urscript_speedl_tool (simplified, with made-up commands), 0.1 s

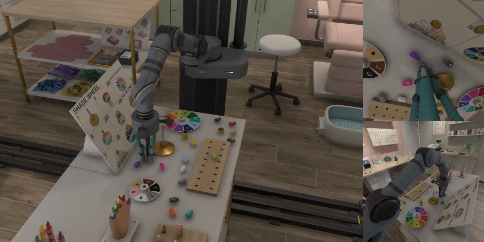R -122 963 1148, 0 100 1, -80 0 60, 20. Base. Camera 985, 1 57 82, 100 -1 0

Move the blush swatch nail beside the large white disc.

speedl(in_tool([-0.055, 0.031, -0.049, 0.00, 0.00, 0.00]), a=5)
rq_move(255)
set_base([0.000, 0.000, 0.00])
